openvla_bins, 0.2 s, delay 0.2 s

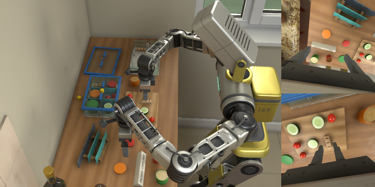R 24 6 1711, 2 69 72, 4 -72 69, 32. L -52 191 1391, 2 69 72, 7 -72 69, 110. Base. Camera 1305, -2 -69 -72

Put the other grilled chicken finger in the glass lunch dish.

129 138 138 128 128 128 74 128 128 128 128 128 128 255 128 128 128
